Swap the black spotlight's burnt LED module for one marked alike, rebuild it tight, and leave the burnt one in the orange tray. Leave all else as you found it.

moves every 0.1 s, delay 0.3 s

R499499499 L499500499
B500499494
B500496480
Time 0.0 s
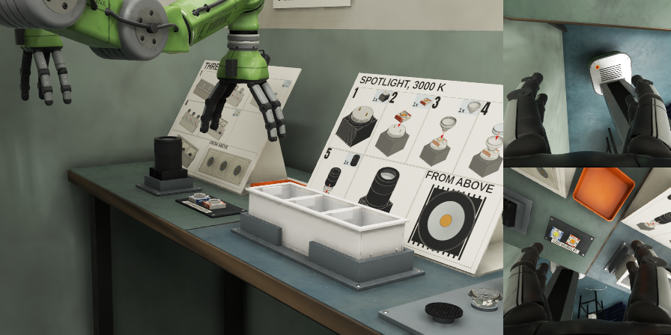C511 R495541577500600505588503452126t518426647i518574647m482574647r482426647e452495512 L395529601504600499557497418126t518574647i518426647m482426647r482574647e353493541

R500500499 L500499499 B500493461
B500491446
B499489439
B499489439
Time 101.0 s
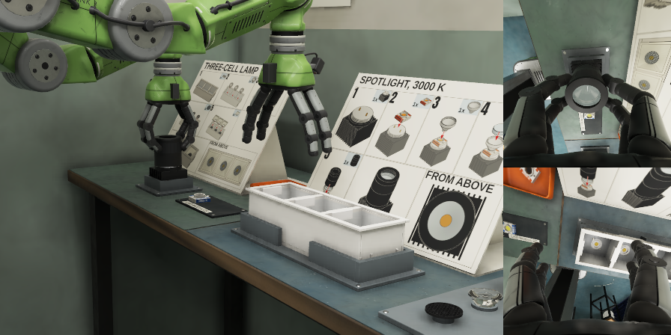C511 R514541544501600505573503432126t518426647i518574647m482574647r482426647e456494491 L454557621500600500594500533041t519528646i518470646m482471646r482528646e399512571

Li502549473m502549473r502453475e502512502
Li502549473m502549473r502453475
Li502549473m502549473r502453474e501508501
Li502549473m502549473r502453474
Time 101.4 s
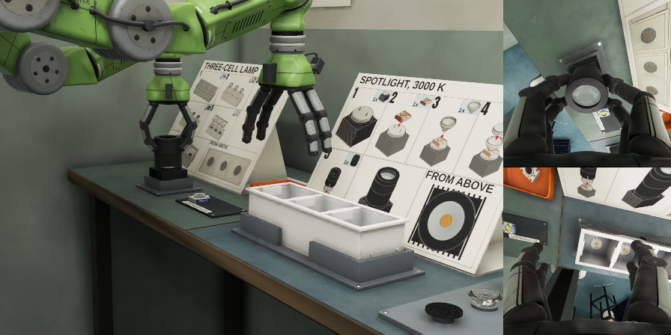C511 R514541544501600505573503432126t518426647i518574647m482574647r482426647e456494491 L454557621500600500599500517041t519528646i518470646m482471646r482528646e399514572

Li502549473m502549473r502453475
Lt499473490i501540483m501539483r501463484
L499499499500499500500t500490498i501515497m501515497r501486497
L499499499500497500500t500501500i500500501m500500501r500500501
L499499499500494500500t500501500i500499500m500499500r500501500
L499500499500490500500t500501500i500499500m500499500r500501500
L499500499501481500500t500501499i500498499m500498499r500501499
L499500500501470500500t499505500i500495500m500495500r500505500
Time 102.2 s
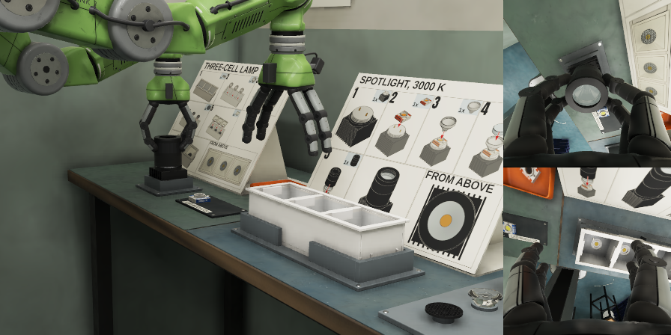C511 R514541544501600505573503432126t518426647i518574647m482574647r482426647e456494491 L454557621499600500598501519044t520529646i518469647m482470647r482529646e399514572

L499500500500458500500t499508500i500492500m500492500r500508500
L499499499500449500500i500494500m500494500r500508500
L499499499500445500500t500504500i500498500r500504500
L499499499500444500500t500501500m500499500
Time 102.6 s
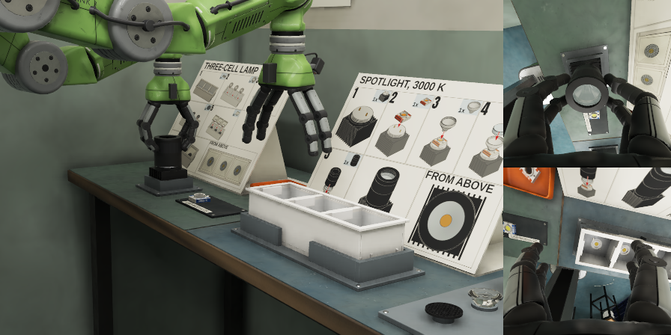C511 R514541544501600505573503432126t518426647i518574647m482574647r482426647e456494491 L454557621499600500587501550052t519533646i518465646m482466646r482533646e398512571

L499499500500445500500
L500499499500445500500
L500499499500445500500
L499500499500444500500
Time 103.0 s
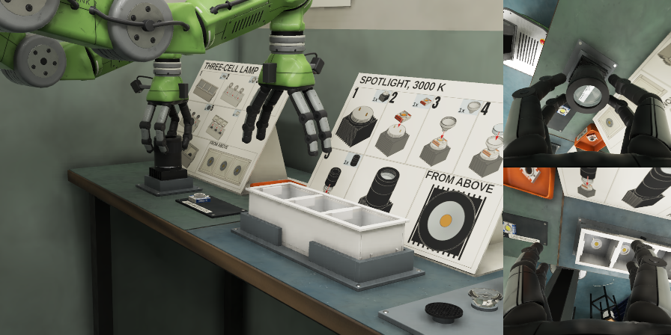C511 R514541544501600505573503432126t518426647i518574647m482574647r482426647e456494491 L454557621500600500527501596061t519539646i518461646m482461647r482539646e398509571

L499500500500444500500e499496500
L499499499500445500500
L499499499500445500500
L499499499500445500500
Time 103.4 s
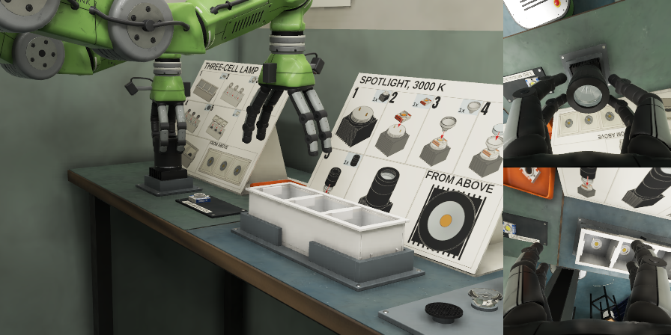C511 R514541544501600505573503432126t518426647i518574647m482574647r482426647e456494491 L454557621500600499451500587061t519539646i518462646m482461647r482539646e397506571

L500499500500444500500
L500499499500445500500
L499499499500445500500
L499500499500445500500
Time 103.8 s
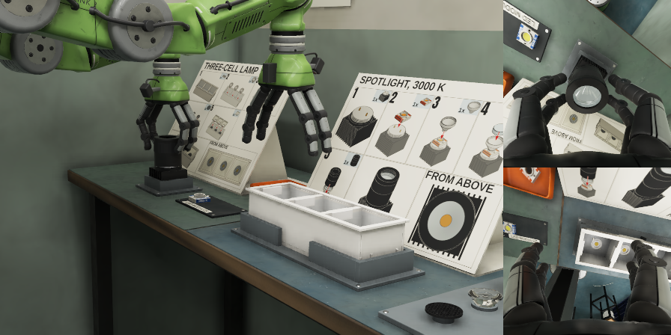C511 R514541544501600505573503432126t518426647i518574647m482574647r482426647e456494491 L454557621500600499404500527061t519539646i518462646m482461647r482539646e397503570

L499500500500444500500e500495500
L500499499500445500500
L499499499500445500500
L499499499501444500500
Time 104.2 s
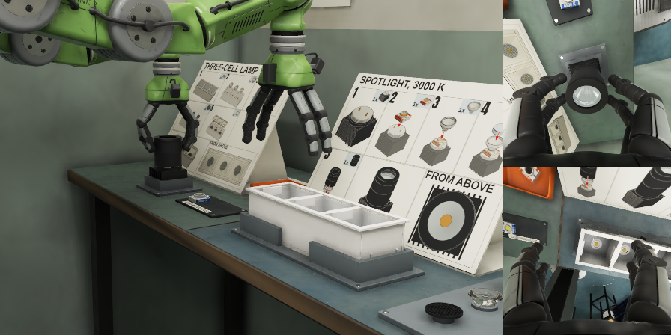C511 R514541544501600505573503432126t518426647i518574647m482574647r482426647e456494491 L454557621500600500413500451061t519539646i518462646m482461647r482539646e397499570

L499499499500444500500
L500499499500445500500
L499499500500445500500
L499500499500444500500e501494500
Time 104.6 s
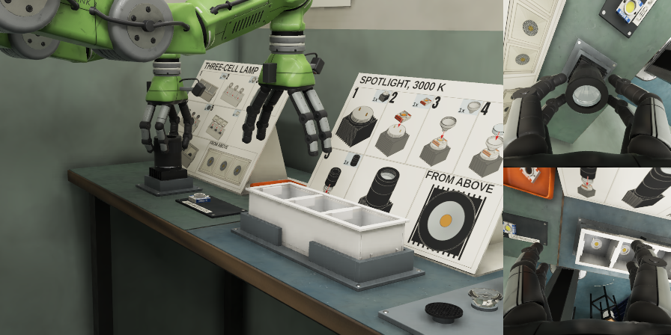C511 R514541544501600505573503432126t518426647i518574647m482574647r482426647e456494491 L454557621500600500473500404061t519539646i518462646m482461647r482539646e396496570

L499500499500445500500e501499500
L500499499500447500500e501501501
L499499500500455500500
L499499500501467500500
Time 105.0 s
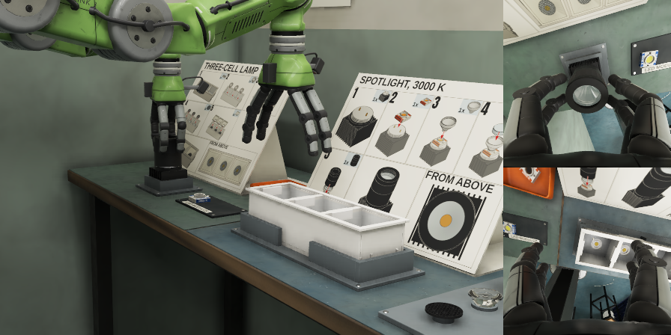C511 R514541544501600505573503432126t518426647i518574647m482574647r482426647e456494491 L454557621500600500549500413061t519539646i518462647m482461647r482539646e397494570

L499499499501482500500
L500499499500493500500
hold
hold
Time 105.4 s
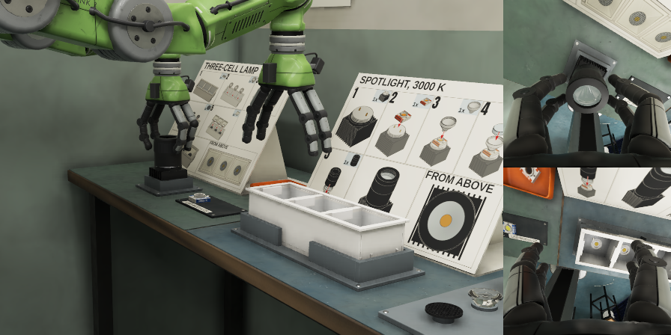C511 R514541544501600505573503432126t518426647i518574647m482574647r482426647e456494491 L454557621500600500589500454061t519539646i518462646m482461647r482539646e396493569

L499500499500502500500t500497500i500503500m500503500r500497500
L499500499500503500500t500495500i500505500m500505500r500495500
L499499499500506500500i500505500
L499499499500510500500t500495500i500505500m500505500r500495500
